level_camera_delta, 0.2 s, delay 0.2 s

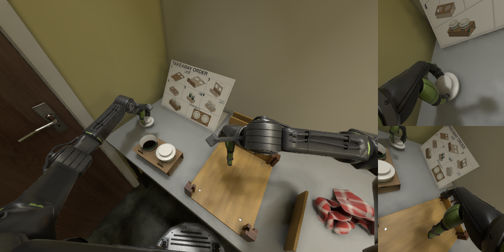R 135 425 281, 0 100 0, -6 0 100, 96, tips 15 -12 123, 24 105 124, 6 106 125, -10 40 66, -22 39 60. L -255 569 578, 0 100 0, -9 0 -100, 51, tips 15 -14 125, 23 -80 125, 6 -79 125, -10 -42 58, -22 -41 52. Base. Camera 1412, 0 74 68, 100 0 0

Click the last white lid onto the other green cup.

R500500500t500500500i500500500m500499500r500500499l500500500 L499491500500500500484t500494499i500503500m500503500r500500500l501500500 B500500500
